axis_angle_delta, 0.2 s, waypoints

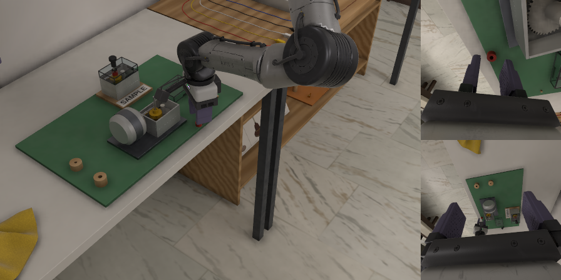R 609 1 370, 0 0 -100, 0 -100 0, 94. L 195 154 46, 0 0 -100, -50 -86 0, 34. Camera 950 783 833, -58 -46 -67, -61 79 -1

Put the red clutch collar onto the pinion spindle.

right position: 0.0 0.0 0.0
left position: 0.1 -0.1 -1.5
